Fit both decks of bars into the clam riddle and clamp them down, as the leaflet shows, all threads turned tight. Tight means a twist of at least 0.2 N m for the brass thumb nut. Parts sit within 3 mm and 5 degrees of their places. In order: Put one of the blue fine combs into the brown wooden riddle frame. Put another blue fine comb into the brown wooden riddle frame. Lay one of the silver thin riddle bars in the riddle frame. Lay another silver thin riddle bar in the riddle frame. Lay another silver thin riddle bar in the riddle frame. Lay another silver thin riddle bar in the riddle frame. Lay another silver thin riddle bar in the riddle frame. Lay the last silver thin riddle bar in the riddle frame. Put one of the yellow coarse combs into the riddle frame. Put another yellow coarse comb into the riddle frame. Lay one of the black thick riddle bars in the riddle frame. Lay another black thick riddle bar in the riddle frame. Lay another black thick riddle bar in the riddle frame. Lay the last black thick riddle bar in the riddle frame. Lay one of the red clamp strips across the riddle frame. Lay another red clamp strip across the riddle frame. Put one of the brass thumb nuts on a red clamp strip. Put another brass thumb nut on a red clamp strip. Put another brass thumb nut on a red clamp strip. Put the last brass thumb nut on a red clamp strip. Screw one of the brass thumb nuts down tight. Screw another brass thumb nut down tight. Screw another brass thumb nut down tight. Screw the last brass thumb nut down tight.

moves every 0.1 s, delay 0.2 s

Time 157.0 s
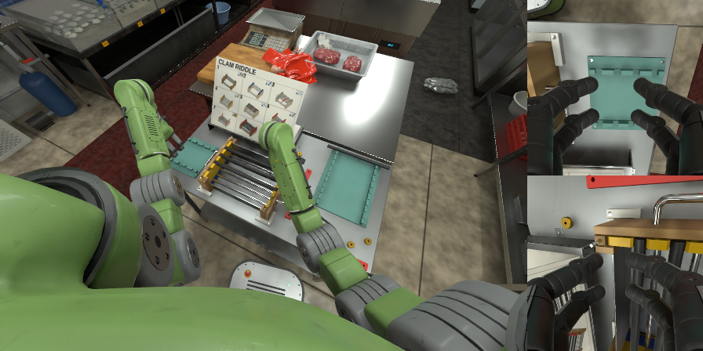C560 R520659361516593533458536417021t519481647i518519647m482519647r482481647e536628273 L407654370500600500411500545034t518525647i518475647m482476646r482525647e436607300 E513560

R553508512501501499500
R552512512502501499500
R552514512502500499500
R553515512
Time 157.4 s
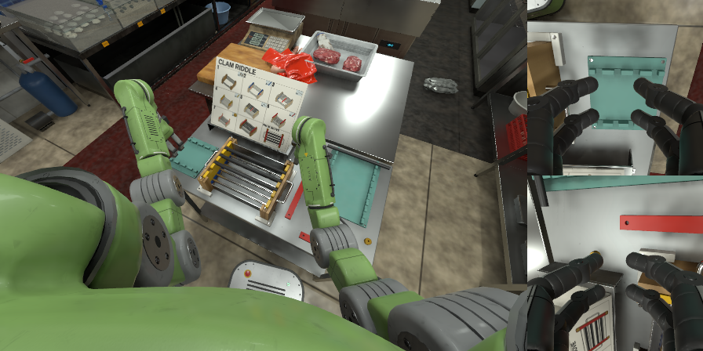C560 R543660366517593533458537417021t519481647i518519647m482519647r482481647e544629274 L407654370500600500411500545034t518525647i518475647m482476646r482525647e436607300 E513560

R552514512502500499500
R552514512
R553515512
R552515512502500499500
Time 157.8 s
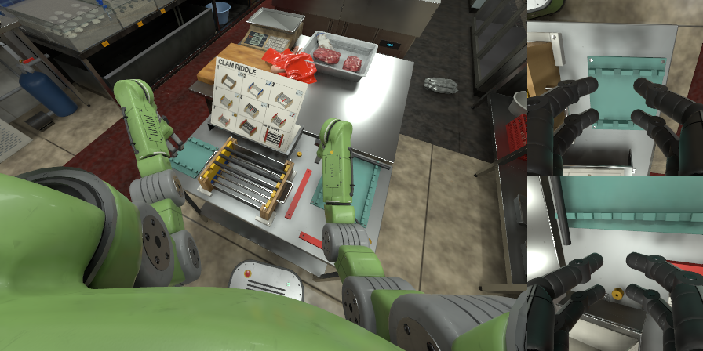C560 R566667372517592535458539418021t519481647i518519647m482519647r482481647e552630276 L407654370500600500411500545034t518525647i518475647m482476646r482525647e436607300 E513560

R551515511
R551515511
R552514512502500499500
R546513511
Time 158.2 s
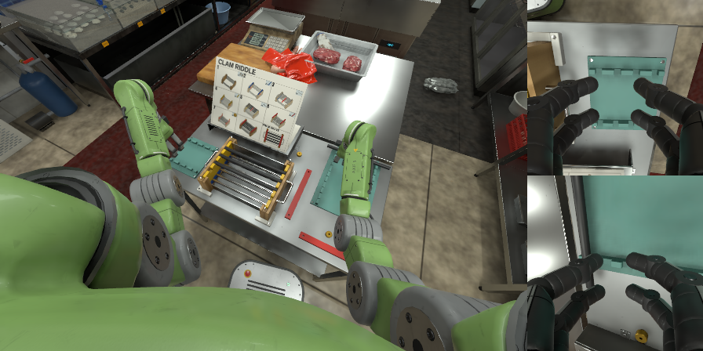C560 R591675379518592536459540418021t519481647i518519647m482519647r482481647e563626282 L407654370500600500411500545034t518525647i518475647m482476646r482525647e436607300 E513560

R536510508
R523505505
R509501501
hold
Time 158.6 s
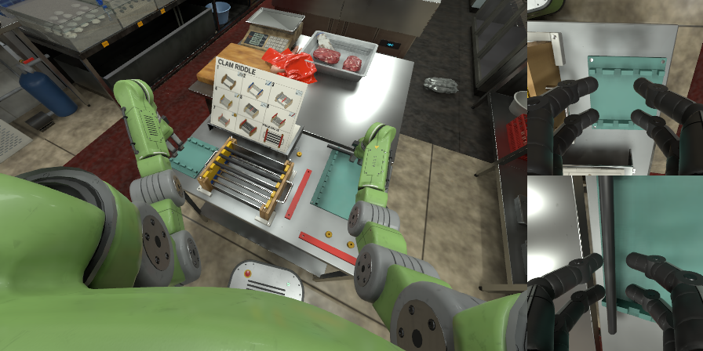C560 R608680383518591537459541419021t519481647i518519647m482519647r482481647e569622287 L407654370500600500411500545034t518525647i518475647m482476646r482525647e435607300 E513560

hold
hold
hold
hold
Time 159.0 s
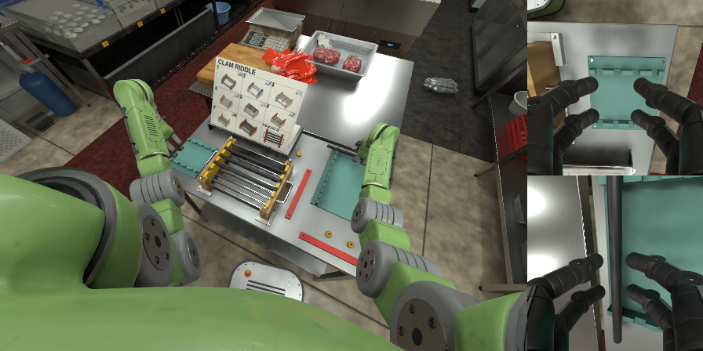C560 R610680383519591537459542419021t519481647i518519647m482519647r482481647e571622288 L407654370500600500411500545034t518525647i518475647m482476646r482525647e436607300 E513560

R500500500
hold
R499500499
hold
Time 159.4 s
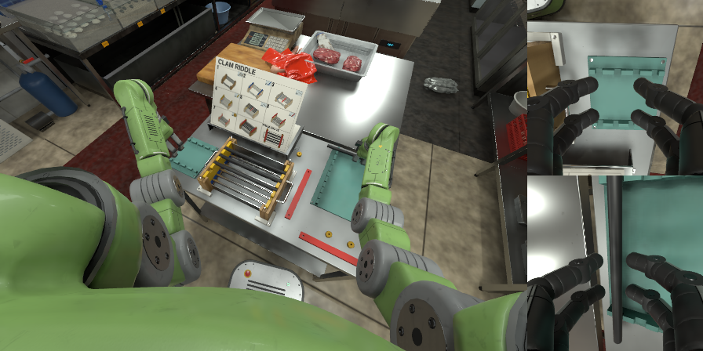C560 R610681384519591537459542419021t519481647i518519647m482519647r482481647e570621288 L407654370500600500411500545034t518525647i518475647m482476646r482525647e435607300 E513560

hold
R503508502
R505516505
R505519506
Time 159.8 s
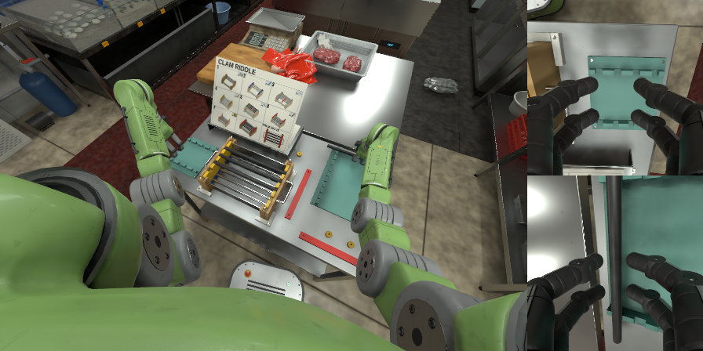C560 R610682384519591537459542419021t519481647i518519647m482519647r482481647e571621289 L407654370500600500411500545034t518525647i518475647m482476646r482525647e436607300 E513560

R504516506
R503509502
R501502499
hold
